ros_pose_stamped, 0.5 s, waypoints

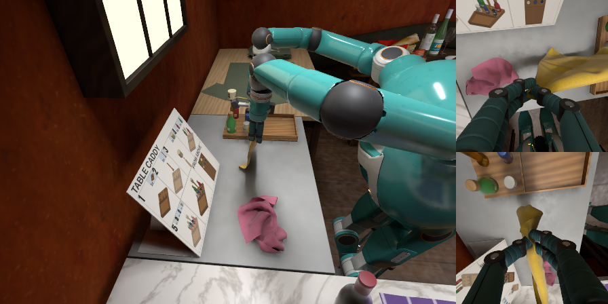R 492 -237 226, 2 13 -99, -100 7 -1, 0, tips 0 -7 147, 12 4 148, -12 6 147. L 492 27 238, 6 -12 -99, -16 -98 11, 0, tips 0 5 145, 12 -2 147, -12 -4 148. Base. Camera 484 719 711, 11 -78 -61, -99 -11 -4
right_pose: {position: {x: 0.4919, y: -0.2365, z: 0.2263}, orientation: {x: -0.679, y: 0.731, z: 0.042, w: 0.052}}
right_gripper: {position: 0.0000}
right_thumb: {thumb_x: 0.0000, thumb_y: -0.0072, thumb_z: 0.1472}
right_index: {index_x: 0.0115, index_y: 0.0042, index_z: 0.1482}
right_middle: {middle_x: -0.0115, middle_y: 0.0058, middle_z: 0.1474}
left_pose: {position: {x: 0.4916, y: 0.0272, z: 0.2383}, orientation: {x: 0.995, y: -0.080, z: 0.032, w: 0.057}}
left_gripper: {position: 0.0000}
left_thumb: {thumb_x: 0.0000, thumb_y: 0.0049, thumb_z: 0.1453}
left_index: {index_x: 0.0115, index_y: -0.0017, index_z: 0.1472}
left_middle: {middle_x: -0.0115, middle_y: -0.0043, middle_z: 0.1483}
base: {forward: 0.0000, left: 0.0000, turn_left: 0.000}

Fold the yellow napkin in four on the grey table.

right_pose: {position: {x: 0.4237, y: -0.2284, z: 0.1446}, orientation: {x: -0.680, y: 0.731, z: 0.039, w: 0.045}}
right_thumb: {thumb_x: 0.0000, thumb_y: -0.0011, thumb_z: 0.1449}
right_index: {index_x: 0.0115, index_y: -0.0018, index_z: 0.1460}
right_middle: {middle_x: -0.0115, middle_y: 0.0019, middle_z: 0.1456}
left_pose: {position: {x: 0.4269, y: 0.0252, z: 0.1759}, orientation: {x: 0.991, y: -0.126, z: 0.033, w: 0.042}}
left_thumb: {thumb_x: 0.0000, thumb_y: -0.0099, thumb_z: 0.1378}
left_index: {index_x: 0.0115, index_y: 0.0107, index_z: 0.1411}
left_middle: {middle_x: -0.0115, middle_y: 0.0106, middle_z: 0.1413}
